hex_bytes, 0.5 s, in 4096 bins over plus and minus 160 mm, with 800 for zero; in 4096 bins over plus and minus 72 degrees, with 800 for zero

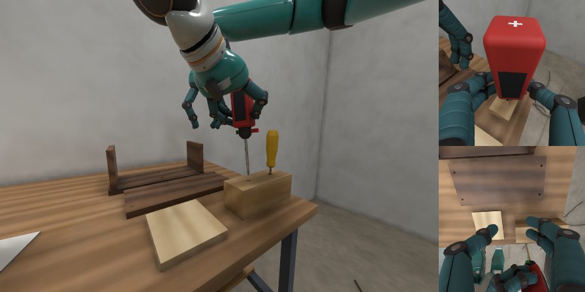R -38 -7 410, 0 100 0, 83 0 56, 44, tips 0 -31 146, 12 30 146, -12 30 147. L 53 -22 334, 47 52 71, 87 -11 -49, 35, tips 0 26 145, 12 -27 147, -12 -27 146. Base. Camera 208, 0 14 99, 100 0 0

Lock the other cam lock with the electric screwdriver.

800800800800800800A6B80080080080080080080080080072165242B81174A4D8D63800800800800800800800800800800800800
